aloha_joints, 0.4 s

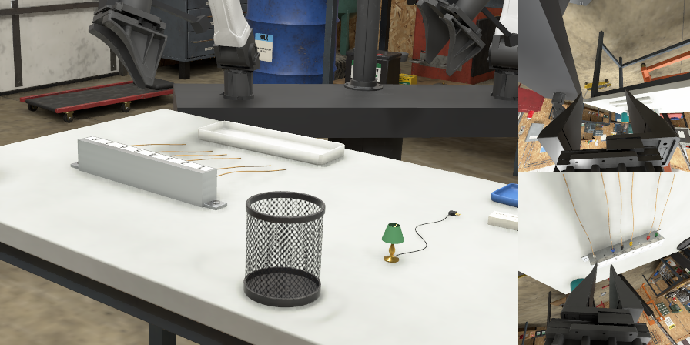R joints -27 33 64 53 86 38, 528 -495 126, 48 -17 -86, 80 48 35, 22. L joints 37 -8 118 43 61 -32, 270 68 109, 4 -62 -78, 97 21 -13, 75. Camera 1857 -494 389, -95 13 -30, 13 99 3
[0.638, -0.143, 2.058, 0.753, 1.071, -0.551, 1.00, -0.470, 0.572, 1.118, 0.922, 1.502, 0.656, 0.30]

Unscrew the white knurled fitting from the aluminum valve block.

[0.638, -0.143, 2.058, 0.753, 1.071, -0.551, 1.00, -0.429, 0.671, 0.990, 0.887, 1.555, 0.509, 0.30]
